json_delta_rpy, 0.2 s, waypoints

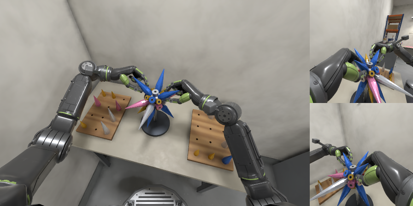R 464 -51 1001, 19 81 -56, 88 11 46, 11, tips 16 28 124, 15 64 125, 7 45 63, -10 43 56, -22 42 51. L 503 50 1002, -44 -70 -56, -54 71 -46, 8, tips 15 -32 124, 15 -66 125, 6 -45 63, -10 -43 56, -22 -41 51. Base. Head 0 52. Camera 100 0 1416, 61 0 -79, 0 -100 0

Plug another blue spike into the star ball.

{"right": {"position": {"x": 0.8, "y": -2.1, "z": 0.8}, "rotation": {"roll": 0.0, "pitch": 0.1, "yaw": 2.0}, "grip": 0.00, "thumb": {"thumb_x": 3.1, "thumb_y": 33.6, "thumb_z": -14.1}, "index": {"index_x": 6.0, "index_y": -32.3, "index_z": -15.6}, "middle": {"middle_x": 0.0, "middle_y": 0.0, "middle_z": -0.1}, "ring": {"ring_x": -0.1, "ring_y": 0.2, "ring_z": -0.1}, "little": {"little_x": 0.7, "little_y": -1.0, "little_z": 0.6}}, "left": {"position": {"x": -1.3, "y": 2.6, "z": 1.8}, "rotation": {"roll": 0.0, "pitch": 0.1, "yaw": 2.0}, "grip": 0.00, "thumb": {"thumb_x": 4.0, "thumb_y": -32.2, "thumb_z": -14.8}, "index": {"index_x": 6.1, "index_y": 33.0, "index_z": -15.0}, "middle": {"middle_x": 0.0, "middle_y": 0.0, "middle_z": 0.1}, "ring": {"ring_x": -0.2, "ring_y": 0.7, "ring_z": -0.4}, "little": {"little_x": 0.3, "little_y": 0.2, "little_z": 0.0}}, "base": {"forward": 0.3, "left": 0.4, "turn_left": 0.0}, "head": {"pan": 0.0, "tilt": 0.1}}
